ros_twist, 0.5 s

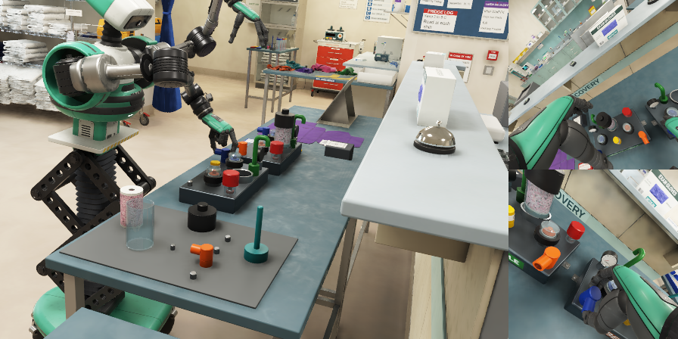R 407 90 82, 7 0 -100, 99 -11 7, 39, tips 14 21 123, 24 74 125, 6 75 125, -10 43 56, -22 42 51. L 426 252 447, 0 0 -100, -100 0 0, 96, tips 15 12 123, 21 -106 124, 4 -106 125, -13 -107 122, -28 -104 102. Base. Camera 818 -1459 575, -18 93 -33, 97 21 8

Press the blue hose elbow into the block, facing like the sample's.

right_twist: {linear: {x: 0.000, y: -0.001, z: 0.001}, angular: {x: 0.00, y: -0.01, z: -0.04}}
right_gripper: {position: 0.046}
right_thumb: {thumb_x: -0.001, thumb_y: -0.039, thumb_z: 0.007}
right_index: {index_x: 0.003, index_y: 0.028, index_z: 0.003}
right_middle: {middle_x: 0.000, middle_y: 0.028, middle_z: 0.005}
right_ring: {ring_x: 0.000, ring_y: 0.000, ring_z: 0.000}
right_little: {little_x: 0.000, little_y: 0.000, little_z: 0.000}
left_twist: {linear: {x: 0.000, y: 0.000, z: 0.000}, angular: {x: 0.00, y: 0.00, z: 0.00}}
left_gripper: {position: 0.096}
left_thumb: {thumb_x: 0.000, thumb_y: 0.000, thumb_z: 0.000}
left_index: {index_x: 0.000, index_y: 0.000, index_z: 0.000}
left_middle: {middle_x: 0.000, middle_y: 0.000, middle_z: 0.000}
left_ring: {ring_x: 0.000, ring_y: 0.000, ring_z: 0.000}
left_little: {little_x: 0.000, little_y: 0.000, little_z: 0.000}
cmd_vel: {linear: {x: 0.000, y: 0.000}, angular: {z: 0.000}}
